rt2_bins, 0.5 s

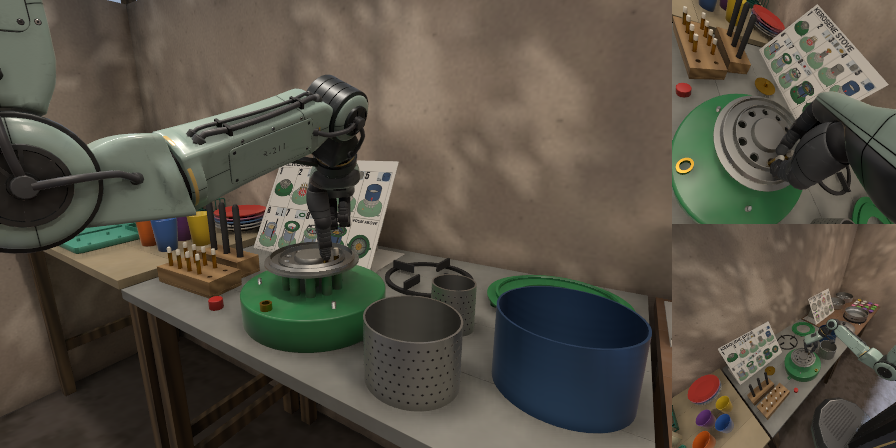R 480 96 151, 0 0 -100, 66 75 0, 2, tips 20 40 149, 22 68 151, 8 54 76, -14 51 68. Base. Camera 51 -386 357, 67 70 -25, 72 -69 -3

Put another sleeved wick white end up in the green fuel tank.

0 113 181 145 128 127 121 212 128 121 128 126 138 128 128 127 135 128 126 137 128 128 128
